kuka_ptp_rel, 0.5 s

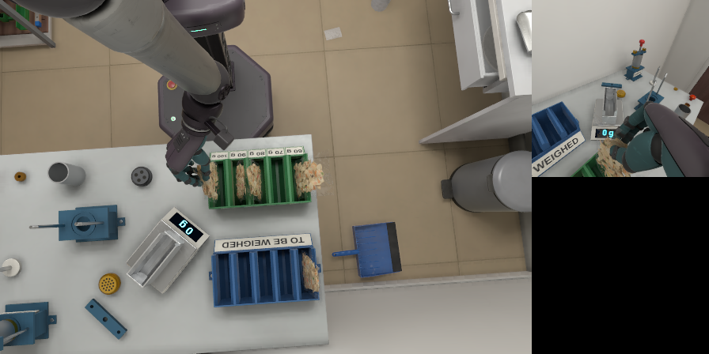R joints -9 44 18 136 59 -54 30, 434 57 258, 41 21 -89, 46 -89 0, 2, tips 16 38 124, 20 55 126, 4 54 126, -12 49 122, -28 50 110. Torso joints 859. Base. Camera 522 196 1037, -10 1 -99, 6 100 0

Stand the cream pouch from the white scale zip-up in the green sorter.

PTP_REL {A1 -0.32, A2 7.05, A3 -1.33, A4 -2.03, A5 -5.24, A6 -3.06, A7 4.10}
GRIP(0.0)
